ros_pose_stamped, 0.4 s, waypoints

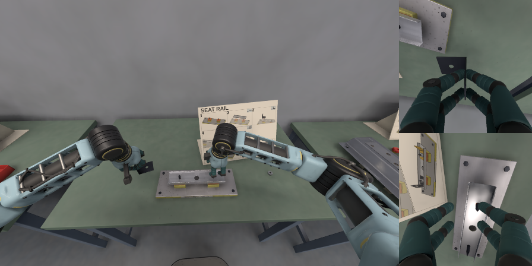R 453 -86 973, 19 5 -98, -97 -11 -19, 39, tips 18 -27 131, 19 29 131, -19 29 131, -19 -29 131. L 453 230 1023, 36 10 -93, -29 96 -1, 0, tips 18 6 131, 19 -6 131, -19 -6 130, -19 6 130. Base. Camera 137 -4 1470, 73 -4 -68, -6 -100 0
right_pose: {position: {x: 0.4525, y: -0.0857, z: 0.9735}, orientation: {x: -0.742, y: 0.663, z: -0.054, w: 0.083}}
right_gripper: {position: 0.0391}
right_thumb: {thumb_x: 0.0184, thumb_y: -0.0266, thumb_z: 0.1306}
right_index: {index_x: 0.0186, index_y: 0.0288, index_z: 0.1312}
right_middle: {middle_x: -0.0186, middle_y: 0.0287, middle_z: 0.1312}
right_ring: {ring_x: -0.0186, ring_y: -0.0287, ring_z: 0.1310}
left_pose: {position: {x: 0.4533, y: 0.2298, z: 1.0234}, orientation: {x: -0.143, y: 0.971, z: 0.024, w: 0.190}}
left_gripper: {position: 0.0000}
left_thumb: {thumb_x: 0.0182, thumb_y: 0.0056, thumb_z: 0.1310}
left_index: {index_x: 0.0186, index_y: -0.0058, index_z: 0.1306}
left_middle: {middle_x: -0.0186, middle_y: -0.0055, middle_z: 0.1303}
left_ring: {ring_x: -0.0186, ring_y: 0.0058, ring_z: 0.1301}
base: {forward: 0.0000, left: 0.0000, turn_left: 0.000}

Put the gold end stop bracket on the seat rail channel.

right_pose: {position: {x: 0.4725, y: -0.1947, z: 0.9757}, orientation: {x: -0.791, y: 0.581, z: -0.146, w: 0.121}}
right_gripper: {position: 0.0000}
right_thumb: {thumb_x: 0.0184, thumb_y: -0.0115, thumb_z: 0.1276}
right_index: {index_x: 0.0186, index_y: 0.0075, index_z: 0.1261}
right_middle: {middle_x: -0.0186, middle_y: 0.0075, middle_z: 0.1261}
right_ring: {ring_x: -0.0186, ring_y: -0.0074, ring_z: 0.1259}
left_pose: {position: {x: 0.4433, y: 0.1456, z: 1.0089}, orientation: {x: -0.039, y: 0.980, z: -0.005, w: 0.193}}
left_thumb: {thumb_x: 0.0179, thumb_y: -0.0214, thumb_z: 0.1140}
left_index: {index_x: 0.0186, index_y: 0.0357, index_z: 0.0894}
left_middle: {middle_x: -0.0186, middle_y: 0.0344, middle_z: 0.0920}
left_ring: {ring_x: -0.0186, ring_y: -0.0342, ring_z: 0.0931}
base: {forward: 0.0001, left: -0.0002, turn_left: 0.000}
